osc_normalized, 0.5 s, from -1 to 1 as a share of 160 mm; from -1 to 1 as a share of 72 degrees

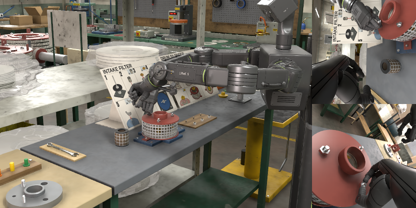R 605 54 85, 19 -2 -98, 10 99 0, 2, tips 15 29 90, 16 51 90, 5 36 61, -8 34 54, -18 33 48. L 639 258 182, 52 25 -82, -42 91 0, 11, tips 15 -23 90, 15 -56 92, 6 -37 62, -8 -34 56, -18 -33 50. Base. Camera 388 1690 614, 11 -95 -28, -99 -12 1

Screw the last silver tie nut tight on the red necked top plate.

[-0.017, -0.008, -0.004, -0.002, 0.004, -0.690, 1.00, 0.000, 0.002, -0.005, 0.000, -0.012, -0.002, 0.000, 0.001, -0.009, 0.001, -0.001, -0.007, 0.002, 0.002, -0.006, -0.002, -0.001, 0.002, 0.000, 0.000, 0.000, 0.73, 0.000, 0.000, 0.000, 0.000, 0.000, 0.000, 0.000, 0.000, 0.000, 0.000, 0.000, 0.000, 0.000, 0.000, 0.000, 0.000, 0.000, 0.000]
